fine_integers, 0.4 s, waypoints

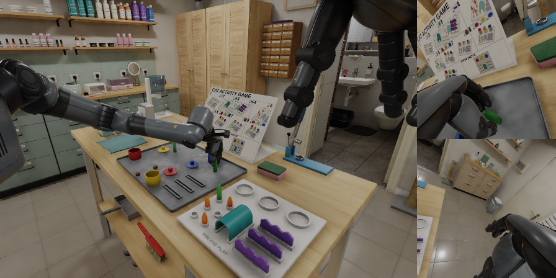R 650 -168 1263, 0 -1 -100, 100 0 0, 96, tips 17 -13 122, 29 106 123, 6 107 125, -18 107 121. L 609 411 916, 0 0 -100, -44 -90 0, 27, tips 16 -25 124, 25 -68 125, 6 -69 124, -13 -40 67. Camera 493 -353 1319, 11 92 -38, 99 -12 -1
64960,-16827,126343,22207,22174,-73,9600,1686,-1269,12194,2906,10595,12350,560,10699,12462,-1797,10678,12108,60917,41074,91645,30583,-7023,8,2708,1636,-2510,12351,2547,-6837,12458,560,-6899,12420,-1306,-3980,6691

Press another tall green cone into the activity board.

64924,-16834,126371,22217,22158,-57,9600,1682,-1267,12195,2905,10593,12350,560,10697,12462,-1797,10676,12109,60923,41124,90451,30604,-7035,59,2632,1640,-2656,12350,2538,-6690,12457,560,-6801,12418,-1308,-3979,6701
